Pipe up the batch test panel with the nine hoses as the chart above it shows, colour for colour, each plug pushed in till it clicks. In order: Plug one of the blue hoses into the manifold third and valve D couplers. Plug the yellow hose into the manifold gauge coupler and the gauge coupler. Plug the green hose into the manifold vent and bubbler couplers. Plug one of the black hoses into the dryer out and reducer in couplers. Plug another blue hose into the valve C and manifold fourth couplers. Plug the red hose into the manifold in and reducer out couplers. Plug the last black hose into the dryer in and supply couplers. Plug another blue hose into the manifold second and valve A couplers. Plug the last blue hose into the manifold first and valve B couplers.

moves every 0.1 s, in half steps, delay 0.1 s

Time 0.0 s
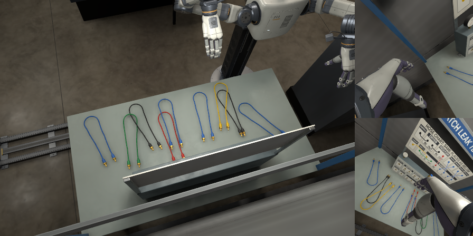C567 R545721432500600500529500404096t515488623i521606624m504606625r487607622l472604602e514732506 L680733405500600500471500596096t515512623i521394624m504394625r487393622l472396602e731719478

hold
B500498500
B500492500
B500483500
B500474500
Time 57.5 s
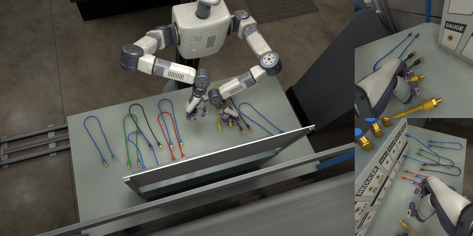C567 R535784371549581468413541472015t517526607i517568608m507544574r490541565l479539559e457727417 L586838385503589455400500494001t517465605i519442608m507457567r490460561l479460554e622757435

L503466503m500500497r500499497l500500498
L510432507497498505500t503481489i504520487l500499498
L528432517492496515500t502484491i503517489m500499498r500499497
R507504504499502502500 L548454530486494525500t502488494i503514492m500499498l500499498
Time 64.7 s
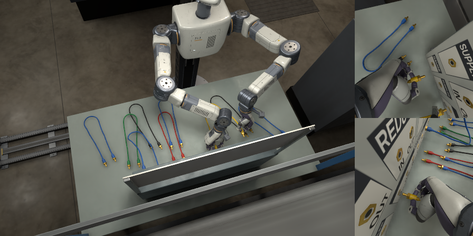C567 R562826346543585469410537477002t518534606i519558608m507545562r490543556l478542550e491762400 L593814365460570441425438478003t517466606i518442608m507454562r490456555l478458550e645752448

Rm500499501
Lm500501501r500501501
hold
R499498498
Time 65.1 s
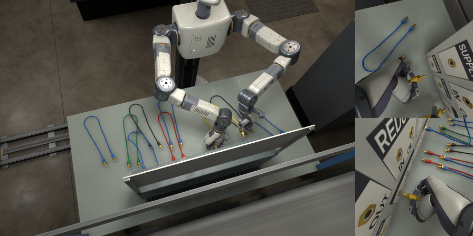C567 R562826345543585469410537477003t518534606i519558608m507545562r490544555l478542550e491762400 L593814365460570441425438478003t517466606i518442608m507455562r490457555l477458551e645752448

R501496496
R503492495502502499500 L500500500
R504492493
R504496491
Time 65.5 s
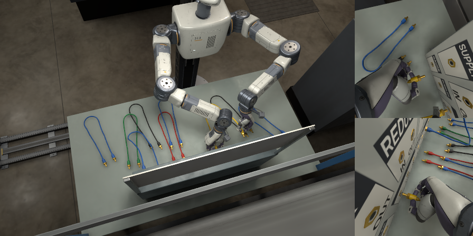C567 R562825345543585469410538478003t518534606i519558608m507545563r490544555l478542550e492762400 L593814364460570441425438478003t517466606i518442608m507455562r490457556l477458551e645752448

R504498491
R504500491
R503500489
R503498489
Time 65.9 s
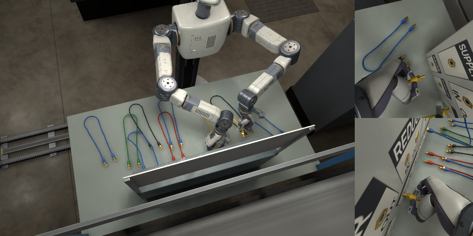C567 R563825342543585469410538479003t518534606i519558608m507545563r490544555l478542550e494762400 L593814365460570441425438478003t517466606i518442608m507455562r490457556l477458551e645752448

Rt502510495i502488493
Rt502512494i502486491r500500501
Rt502515492i503484489
Rt503517491i503482488
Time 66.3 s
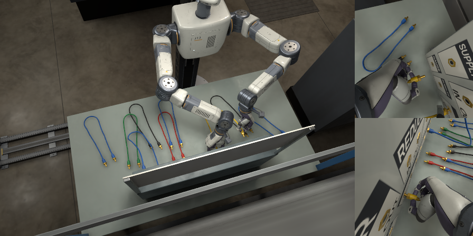C567 R563825342543585469410538479003t518534606i521558608m507545563r490543556l478542550e494762400 L593814365460570441425438478003t517466606i518442608m507455562r490457556l477458551e645752448

R502500499t503519489i501480486
Ri503480486
hold
hold
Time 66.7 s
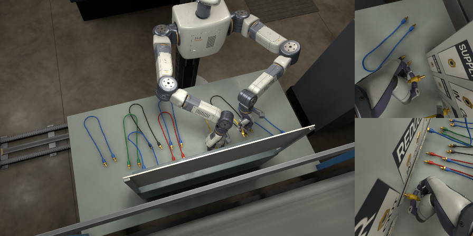C567 R563825342543585469410538479002t518534606i519558607m507545563r490543556l478542550e494762400 L593814365460570441425438478003t517466606i518442608m507455562r490457556l477458551e645752448

hold
hold
R504498493491504498500t503520488i504480486
R507498488482508495500
R508498479477508494500
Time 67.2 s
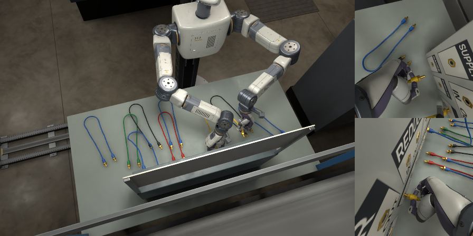C567 R563825342543584467410537479002t517534605i519558607m507545563r490543556l478542550e494762400 L593814365460570441425438478003t517466606i518442608m507455562r490457556l477458551e645752448

R511498474480508495500
R512494469486506496500
R513492465493502498500t505520488i505478486
R511492472
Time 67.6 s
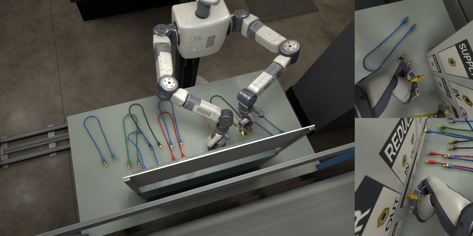C567 R564825338543577454410538479002t515535605i518559608m507545563r490543556l478542550e495763400 L592813365460570441424438478003t517466606i518442608m507455562r490457556l477458551e645752448

hold
R506494486
R502496493
R500498500
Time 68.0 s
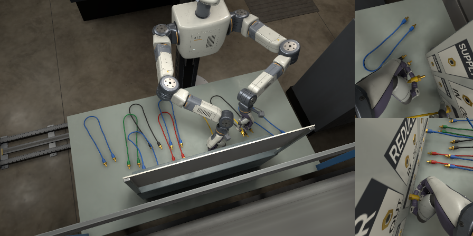C567 R565825338543577453410538479001t514536605i518559608m507545563r490543556l478542550e496763400 L592813365460570441424438478003t517466606i518442608m507455562r490457556l477458551e645752448

R500498506
R500498506
hold
Rt504521487i505477484
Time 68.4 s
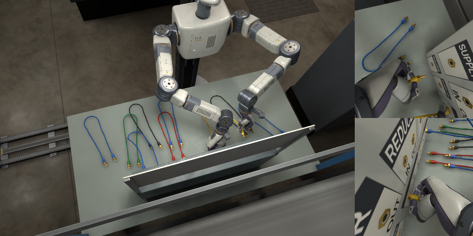C567 R565825338544577453410538478002t516535605i518559608m507545563r490543556l478542550e494763400 L593814364460570441425438478003t517466606i518442608m507455562r490457556l477458551e645752448

hold
Ri505477485l500500501 L501500502501500498500
Rt503514492i503484490m500499503r500499501 L508512500505500488500
Rt502502498i500497496m500499506r500499504l501499503 L515524496508498479500
Rt502493502i499507499m499499510r500498505l501497507 L517532495512498476500
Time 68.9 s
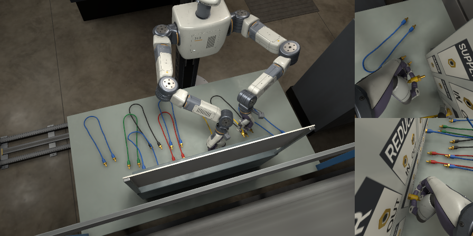C567 R564825338543577453410538479002t516535605i518559609m507545563r490543556l478542551e494763400 L594815364462573442422441477003t517466606i518442608m507455562r490457556l477458551e644752447

R498496507t501492500i498509499m499500509r500498508l501498505 L519532493511498474500
R486480529t501490501i499508499m500500503r500498508 L519532486510498476500
R475464549t500495500i499504500m500500502r500499507l500500502 L517528479510498483500t502489495i503513493l501500500
R483462551506496492500t500499501m500500501r500500502 L513522471505500490500t502490495i502512493
